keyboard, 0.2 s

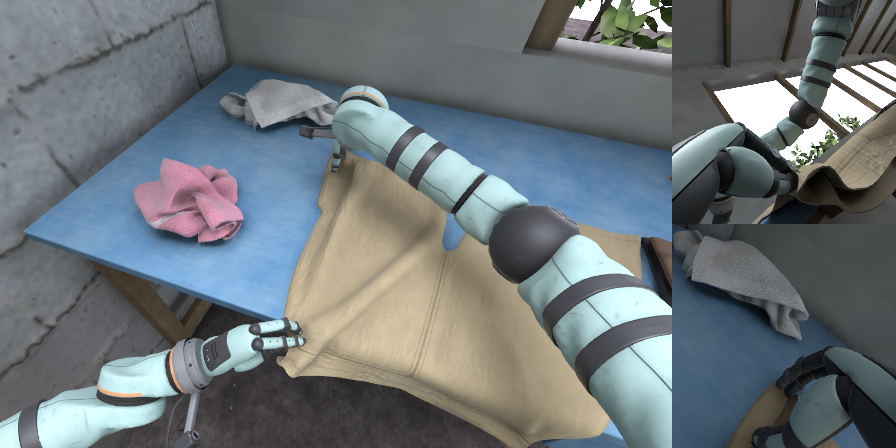R 18 429 548, -18 98 9, 15 -7 99, 43, tips 13 12 105, 18 67 105, 4 68 105. L -38 437 163, 82 47 33, -43 88 -17, 0, tips 13 -35 106, 19 -43 106, 3 -42 106. Base. Head -9 34. Camera 1245, 3 76 65, 100 -4 0

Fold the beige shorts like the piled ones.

R> a1 f4 x1
